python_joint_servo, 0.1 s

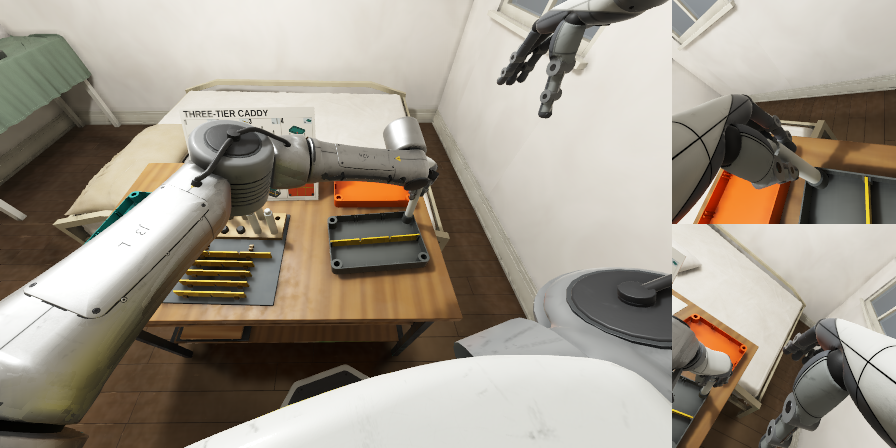R joints 56 123 -38 115 -79 68 -142, 443 -461 443, 0 0 -100, 95 -30 0, 104, tips 9 -10 133, 25 112 135, 6 113 135, -11 113 131. L joints 95 -9 -90 64 73 -41 38, 537 -396 133, -2 1 -100, -41 91 2, 14, tips 16 -37 136, 27 -67 136, 6 -68 135, -11 -44 71. Torso joints 694. Base. Head -17 52. Camera 125 -26 626, 59 -18 -79, -30 -95 0
right.servo_j([0.977, 2.153, -0.660, 2.004, -1.382, 1.191, -2.473])
right.gripper.move(0.104)
right.move_thumb(0.009, -0.010, 0.133)
right.move_index(0.025, 0.112, 0.135)
right.move_middle(0.006, 0.113, 0.135)
right.move_ring(-0.011, 0.113, 0.131)
left.servo_j([1.654, -0.163, -1.567, 1.117, 1.272, -0.722, 0.655])
left.gripper.move(0.014)
left.move_thumb(0.016, -0.037, 0.136)
left.move_index(0.027, -0.067, 0.136)
left.move_middle(0.006, -0.068, 0.135)
left.move_ring(-0.011, -0.044, 0.071)
torso.move(0.694)
base.move(0.000, 0.000, 0.000)
head.move(-0.301, 0.901)

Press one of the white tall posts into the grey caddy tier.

right.servo_j([0.977, 2.152, -0.659, 2.005, -1.382, 1.192, -2.472])
right.move_middle(0.007, 0.113, 0.135)
left.servo_j([1.651, -0.164, -1.569, 1.116, 1.269, -0.720, 0.656])
left.gripper.move(0.002)
left.move_thumb(0.016, -0.038, 0.136)
left.move_index(0.027, -0.068, 0.136)
left.move_middle(0.006, -0.069, 0.135)
left.move_ring(-0.011, -0.043, 0.071)
